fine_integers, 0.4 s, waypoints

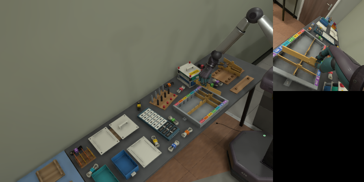R 481 263 143, -3 7 -100, 1 100 7, 0, tips 14 38 124, 24 51 126, 6 53 125, -11 43 56, -22 42 51. Base. Camera -277 1386 1298, 63 -41 -66, -63 -77 -12
48110,26272,14306,-100,-31121,-1120,0,1438,3824,12398,2419,5118,12578,634,5300,12469,-1051,4253,5585,-2202,4188,5074,0,0,0

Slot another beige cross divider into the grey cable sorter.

46485,33741,10305,-224,-31126,-1251,0,1577,4871,12053,2222,4553,12331,565,4901,12282,-1027,4244,5585,-2160,4185,5068,-8,5,0
